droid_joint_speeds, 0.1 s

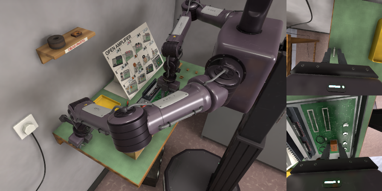R joints 90 21 -110 118 -63 -10 95, 329 -2 32, 0 15 -99, -100 1 0, 27. L joints 97 66 -123 86 -47 -2 -66, 544 432 14, 29 1 -96, 5 -100 0, 22. Torso joints 771. Base. Camera 33 731 804, 37 -62 -69, -86 -51 -1

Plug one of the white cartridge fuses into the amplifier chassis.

[0.00, 0.00, 0.00, 0.00, 0.00, 0.00, 0.00, 0.76, 0.00, 0.00, 0.00, 0.00, 0.00, 0.00, 0.00, 1.00, 0.000, 0.000, 0.000, 0.00]
